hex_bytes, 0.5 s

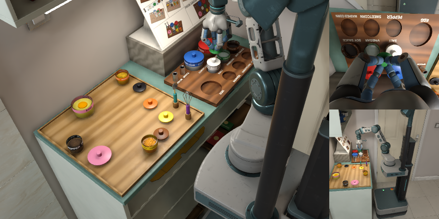R 147 900 1231, -1 100 -1, -99 -1 -14, 11, tips 0 -15 156, 16 0 156, 0 15 156, -15 0 156. Base. Camera 1838, -5 72 70, 100 7 0

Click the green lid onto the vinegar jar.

71C65B915800800800FFF800800800800800800800800800800800800800800800
